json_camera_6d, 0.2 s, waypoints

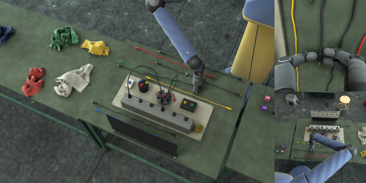R 429 -34 1967, 18 44 88, 39 -85 35, 17, tips 0 -20 159, 15 19 160, -15 19 160. Base. Camera 2623, -9 -47 -88
{"arm": {"position": [0.429, -0.034, 1.967], "rotation": [-0.904, -0.280, 0.322, 0.388, -0.853, 0.350], "gripper": 0.017, "thumb": [0.000, -0.020, 0.159], "index": [0.015, 0.019, 0.160], "middle": [-0.015, 0.019, 0.160]}, "base": [0.000, 0.000, 0.000]}

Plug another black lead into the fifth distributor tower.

{"arm": {"position": [0.433, -0.032, 1.969], "rotation": [-0.904, -0.279, 0.322, 0.388, -0.852, 0.350], "gripper": 0.017, "thumb": [0.000, -0.021, 0.158], "index": [0.015, 0.019, 0.161], "middle": [-0.015, 0.020, 0.160]}, "base": [0.000, 0.000, 0.000]}
